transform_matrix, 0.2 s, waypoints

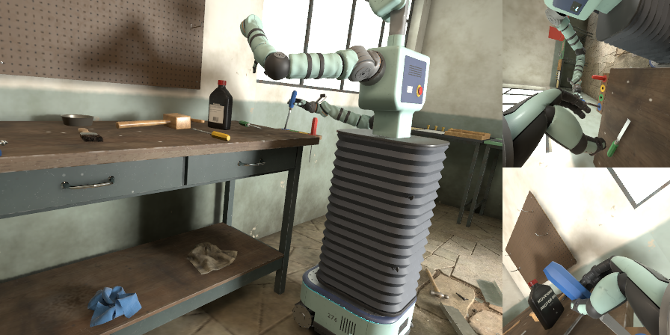R 552 -42 1029, 0 100 -6, 98 1 19, 20, tips 12 20 104, 18 51 105, 4 52 105. L 473 303 1158, 44 -15 -88, 31 95 0, 46, tips 12 -10 104, 18 -68 105, 3 -68 105. Base. Camera -593 1410 1085, 68 -70 -23, -70 -71 9
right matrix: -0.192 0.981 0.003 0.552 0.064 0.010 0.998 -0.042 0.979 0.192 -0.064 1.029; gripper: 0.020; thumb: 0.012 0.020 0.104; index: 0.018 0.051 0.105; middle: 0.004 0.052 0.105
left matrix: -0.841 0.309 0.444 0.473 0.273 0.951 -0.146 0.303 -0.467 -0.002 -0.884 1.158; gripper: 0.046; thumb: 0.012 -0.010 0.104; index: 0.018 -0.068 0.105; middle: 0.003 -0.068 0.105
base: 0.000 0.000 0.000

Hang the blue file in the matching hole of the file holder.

right matrix: -0.100 0.995 -0.001 0.568 0.023 0.004 1.000 -0.050 0.995 0.100 -0.024 1.023; gripper: 0.005; thumb: 0.016 0.040 0.098; index: 0.017 0.040 0.100; middle: 0.004 0.045 0.102
left matrix: -0.841 0.309 0.443 0.473 0.273 0.951 -0.146 0.303 -0.467 -0.002 -0.884 1.158; index: 0.018 -0.069 0.105; middle: 0.003 -0.069 0.105
